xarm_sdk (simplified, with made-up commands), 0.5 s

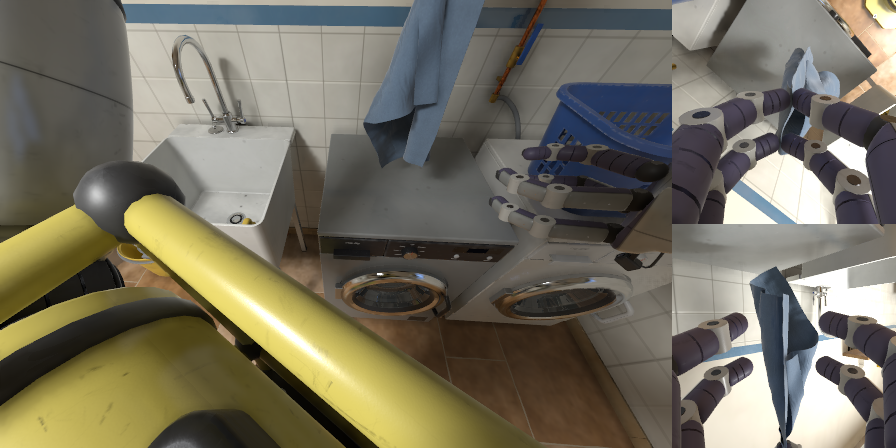R 618 -70 1108, 29 91 -31, -95 31 0, 79, tips 29 -53 235, 29 52 235, -29 52 235, -29 -52 235. L 692 160 1466, 21 0 -98, -93 31 -20, 0, tips 30 20 233, 29 -5 233, -29 -17 234, -29 8 234. Camera 135 42 1394, 52 34 -78, 55 -84 0
right.set_servo_cartesian([618.2, -70.0, 1108.0, 179.9, 72.2, -108.1])
right.set_gripper_position(334)
right.move_thumb(29.5, -52.7, 234.7)
right.move_index(29.5, 52.2, 234.7)
right.move_middle(-29.5, 52.2, 234.7)
right.move_ring(-29.5, -52.2, 234.7)
left.set_servo_cartesian([692.2, 159.9, 1465.7, -168.4, 3.5, -107.5])
left.set_gripper_position(0)
left.move_thumb(29.9, 19.6, 232.8)
left.move_index(29.5, -5.2, 232.7)
left.move_middle(-29.5, -16.8, 233.6)
left.move_ring(-29.5, 8.3, 233.8)

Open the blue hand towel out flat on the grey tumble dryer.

right.set_servo_cartesian([618.3, -70.0, 1108.0, 179.9, 72.2, -108.1])
right.move_thumb(29.5, -52.7, 234.8)
right.move_index(29.5, 52.6, 234.8)
right.move_middle(-29.5, 52.6, 234.8)
right.move_ring(-29.5, -52.6, 234.8)
left.set_servo_cartesian([692.1, 159.9, 1466.0, -168.4, 3.5, -107.5])
left.move_thumb(29.4, -1.2, 223.2)
left.move_index(29.5, 25.6, 214.9)
left.move_middle(-29.5, 18.0, 216.7)
left.move_ring(-29.5, -27.1, 214.1)
